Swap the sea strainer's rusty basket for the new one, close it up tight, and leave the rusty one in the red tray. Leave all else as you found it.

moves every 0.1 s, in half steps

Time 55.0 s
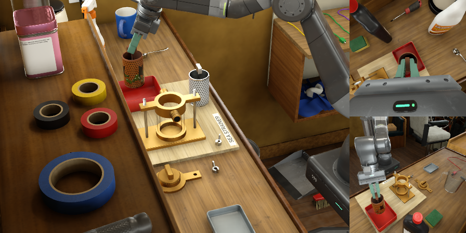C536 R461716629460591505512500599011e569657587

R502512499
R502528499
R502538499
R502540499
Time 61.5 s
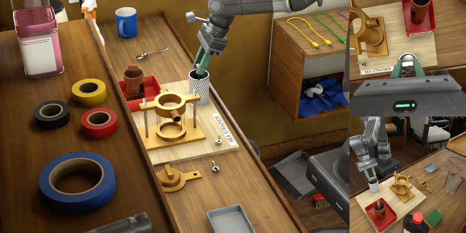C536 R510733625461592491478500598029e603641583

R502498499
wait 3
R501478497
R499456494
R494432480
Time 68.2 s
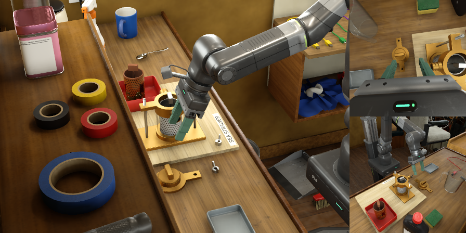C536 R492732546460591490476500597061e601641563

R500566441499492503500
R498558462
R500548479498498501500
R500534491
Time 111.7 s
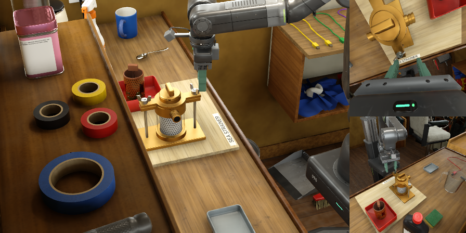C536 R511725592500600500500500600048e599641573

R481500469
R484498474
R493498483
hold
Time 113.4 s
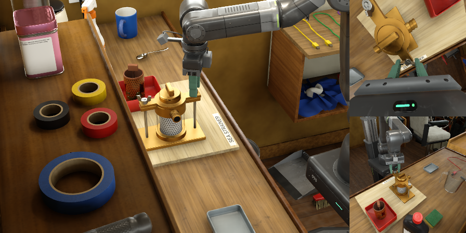C536 R506727588500600500530500595038e594643572

R502498499500618500500
R503498501500618500500
R503498501500612500500
R503498501500584500500
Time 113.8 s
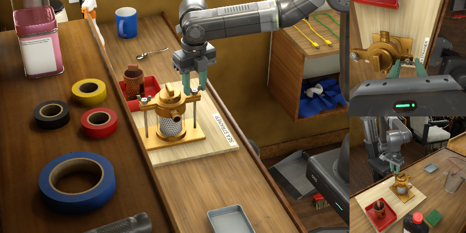C536 R506727588500600500592500538038e594643572

R503498501500554500500
R503498501500540500500
R503498501500538500500
R503498501500538500500
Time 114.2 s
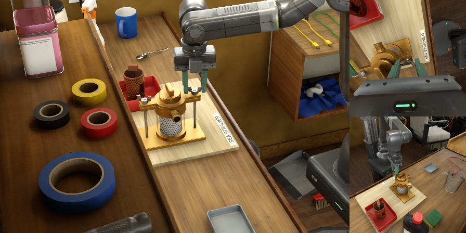C536 R506727588500600500600500504038e594643572

R503498501500538500500
R502498499500538500500
R502498499501538502500
R502500499501538502500
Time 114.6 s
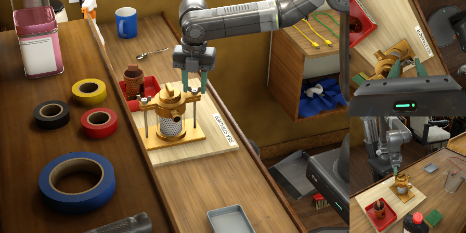C536 R506727588500600500597500477039e594643572

R502500499500536500500
R502500499500522500500
R502500499500508500500
hold
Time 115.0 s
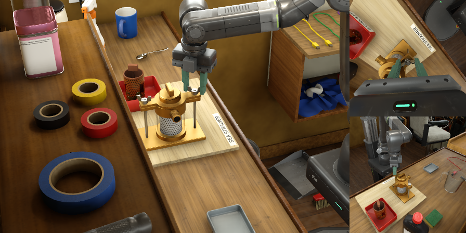C536 R506727588500600500592500461038e594643572

hold
R502498499500500500510
hold
hold
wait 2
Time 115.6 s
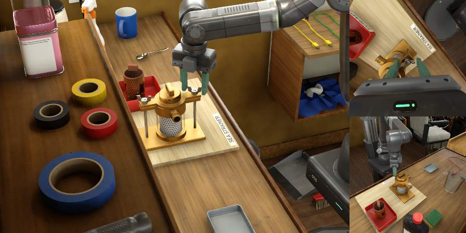C536 R506727588500600500592500461048e594643572

hold
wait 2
R503482501
R504464500501498502505
R514448497502482508500
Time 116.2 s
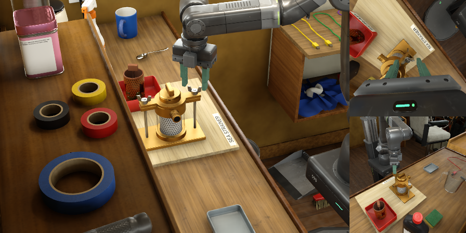C536 R507722588499600501593501463048e596642572

R525442496503462514512
R538446495505450518500
R543456495509444520518
R545466494511442521500
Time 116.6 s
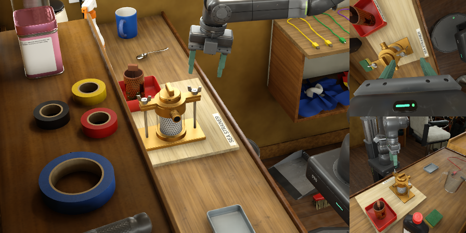C536 R514711587484599502599516501067e612639572

R546472493513442520507
R548474493517442518500
R548476493519444519505
R551480493518450517500
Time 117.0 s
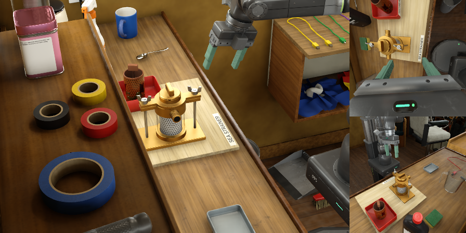C536 R525706586468595505585527544079e632637572

R551484493516458514500
R542488494512472510500
R529494496507486505500
R516498496503494501500
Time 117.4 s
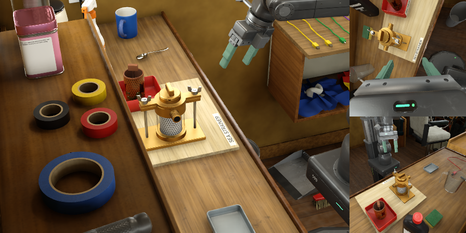C536 R533704585461592505574528562079e647639574

R505500497
R502500499
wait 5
R497500499
hold
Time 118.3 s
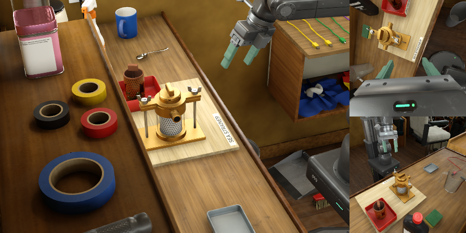C536 R533704585461592505574527562079e647639574

hold
hold
hold
hold
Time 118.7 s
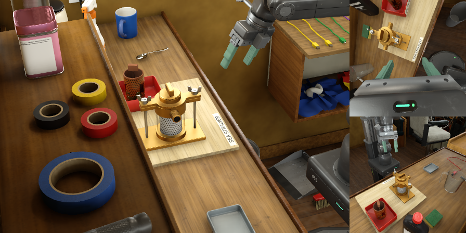C536 R533704585461592505574527562079e647639574

hold
hold
hold
hold
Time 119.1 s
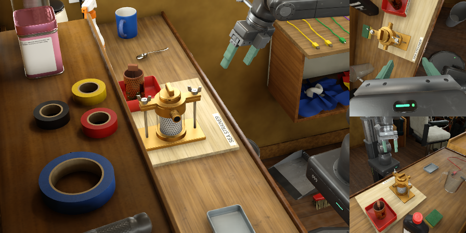C536 R533704585461592505574527562079e647639574

done
